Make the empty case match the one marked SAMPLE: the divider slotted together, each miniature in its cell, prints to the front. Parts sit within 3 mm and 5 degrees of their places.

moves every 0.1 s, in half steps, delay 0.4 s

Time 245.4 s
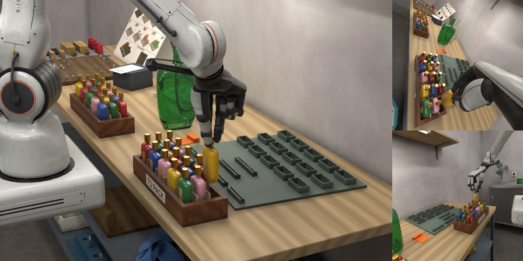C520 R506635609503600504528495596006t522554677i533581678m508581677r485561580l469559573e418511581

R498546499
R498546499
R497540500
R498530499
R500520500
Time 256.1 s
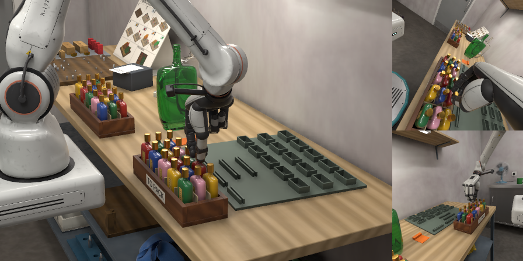C520 R500651623501600502478499598005t521553676i533582678m509578678r485560579l469559572e439515584

R498502499
hold
hold
R497502500t499505499i500497499m500497499
Rt500499500i500499500m500499500
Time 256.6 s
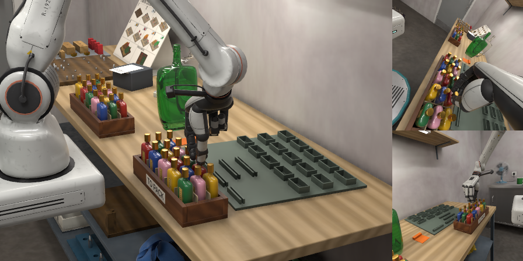C520 R500652623501600500478500598005t521553676i533582678m509578677r485560579l469559572e439515585

R498504499i500501500m500501500
R498506499t500499500i500502500m500502500
Rt500499500i500503500m500503500
R498496499t500498500i500504500m500504500
R498476499t500491499i500509500m500511500r500500504l501498505
R500452500t500487499i500513500m500515500r500498505
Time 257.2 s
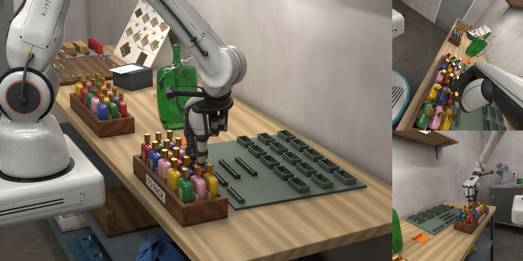C520 R500653623501600500478500598008t521551677i533582678m509578677r485560579l469559572e440515585

R500424500t500483500i500517500m500518500r500497510l501497508
R500404500t500482500i500517500m500517500l500499505
R500392500i500510500r500500505l500500504
R498394499r500500503l501500502
R501414498r500500503l501500502
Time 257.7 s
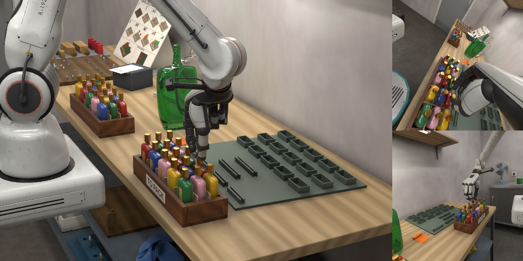C520 R500646623502600501478500598032t521541676i533594678m509593677r486559584l469557576e436514584

R501440498l501500502
R500466500r500500502l500500502
R500482500
Rl501499501
hold
